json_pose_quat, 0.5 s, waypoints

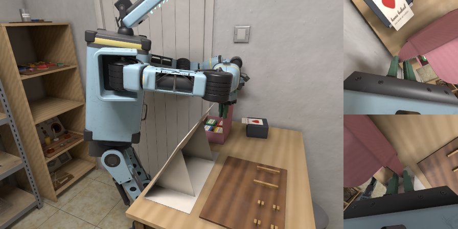R 466 -115 986, 1 1 -100, 50 -87 0, 14. L 624 124 987, 0 0 -100, -98 -19 0, 15. Base. Camera 66 -1059 1418, 14 91 -39, 99 -16 -3
{"right": {"position": [0.466, -0.115, 0.986], "rotation": [0.003, -0.966, -0.258, -0.005], "gripper": 0.014}, "left": {"position": [0.624, 0.124, 0.987], "rotation": [0.001, 0.771, -0.637, 0.002], "gripper": 0.015}, "base": [0.000, 0.000, 0.000]}

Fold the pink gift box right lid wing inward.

{"right": {"position": [0.456, -0.099, 0.987], "rotation": [0.004, -0.974, -0.225, -0.002], "gripper": 0.000}, "left": {"position": [0.595, 0.128, 0.987], "rotation": [0.001, 0.786, -0.618, 0.003], "gripper": 0.000}}
